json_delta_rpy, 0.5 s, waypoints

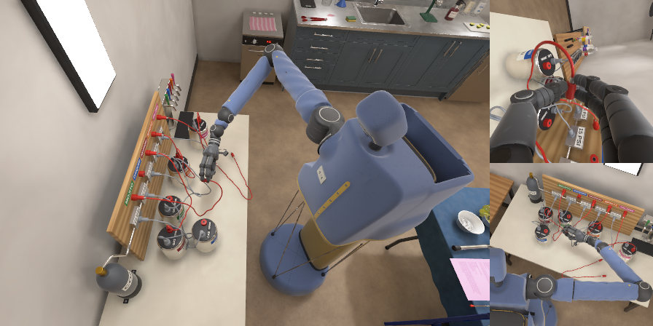R 584 -319 364, 41 86 -31, 33 18 93, 9, tips 0 -17 176, 15 12 178, -15 16 178. Base. Camera 657 349 1460, -21 -53 -82, -95 29 6

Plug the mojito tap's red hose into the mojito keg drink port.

{"arm": {"position": {"x": 78.7, "y": -16.8, "z": -16.7}, "rotation": {"roll": 26.1, "pitch": 18.0, "yaw": -21.6}, "grip": 0.00, "thumb": {"thumb_x": 0.0, "thumb_y": 26.3, "thumb_z": -12.7}, "index": {"index_x": 0.0, "index_y": -18.9, "index_z": -8.8}, "middle": {"middle_x": 0.0, "middle_y": -21.1, "middle_z": -9.0}}}
